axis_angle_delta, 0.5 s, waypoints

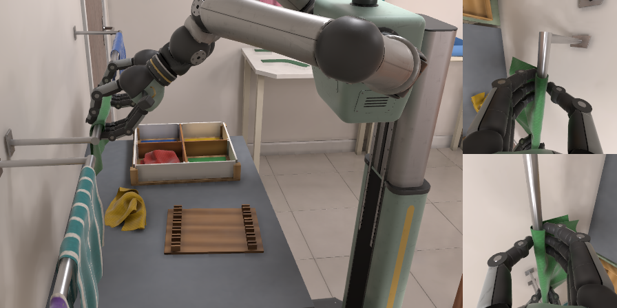R 678 79 422, 88 1 -47, -47 1 -88, 15, tips 0 -18 145, 23 14 148, 0 15 148, -23 16 148. L 681 267 421, 76 1 -65, 65 -1 76, 14, tips 0 18 145, 23 -12 148, 0 -13 148, -23 -12 148. Base. Camera 571 1188 800, -15 -89 -44, -99 15 3

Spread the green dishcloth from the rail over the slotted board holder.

right position: -0.4 0.0 0.3; rotation: -0.01 -0.99 -0.11 0.4; gripper: 0.1; thumb: 0.0 1.0 -0.3; index: 0.0 -0.8 -0.3; middle: 0.0 -0.8 -0.3; ring: 0.0 -0.8 -0.3
left position: -0.3 0.0 0.6; rotation: 0.23 -0.97 0.00 0.6; gripper: 0.0; thumb: 0.0 -1.0 -0.4; index: 0.0 0.9 -0.3; middle: 0.0 0.8 -0.3; ring: 0.0 0.8 -0.3
base: 0.0 0.0 0.0
